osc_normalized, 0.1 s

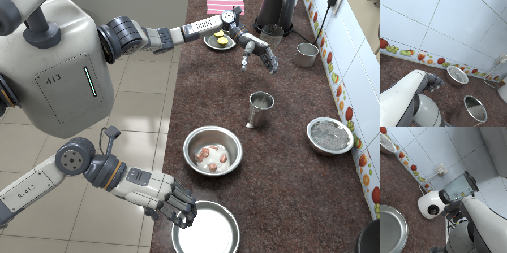R 500 1 227, 48 5 -88, 63 68 38, 65, tips 15 7 124, 21 86 125, 4 87 126, -13 88 122, -26 84 111. L 260 572 135, 67 -60 -43, -67 -75 1, 90, tips 16 6 124, 21 -99 126, 4 -100 126, -13 -100 122, -28 -100 105. Camera 696 -119 804, -47 40 -79, 65 76 0

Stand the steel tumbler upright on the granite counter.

done
